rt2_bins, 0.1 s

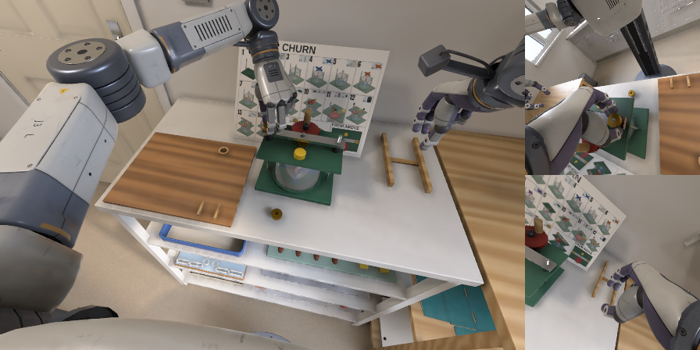R 531 -222 233, 0 0 -100, 100 -8 0, 36, tips 15 22 124, 23 72 126, 6 72 125, -10 41 66, -21 39 59. L 566 94 179, 0 0 -100, 82 57 0, 27, tips 14 -25 124, 24 -68 125, 5 -67 125, -10 -41 56, -22 -42 51. Base. Head 12 51. Camera 125 17 532, 62 13 -77, 21 -98 0

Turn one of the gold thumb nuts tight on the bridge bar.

0 128 128 128 128 128 128 159 128 128 128 128 128 128 128 128 128 128 128 128 128 128 128 128 128 128 128 128 140 178 128 128 128 128 129 128 128 127 128 128 128 129 128 128 128 128 128 128 128 128
